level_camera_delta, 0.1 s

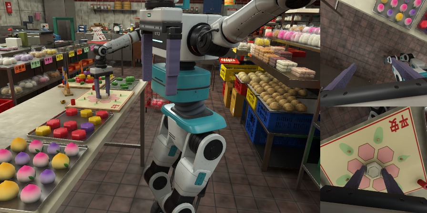R -327 433 1396, 0 100 0, -61 0 -79, 62. L -2 144 576, 0 100 0, -42 0 91, 128. Base. Camera 467, 1 34 94, 100 -2 0

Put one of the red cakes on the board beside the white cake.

R500486499 L500500500 B500500500
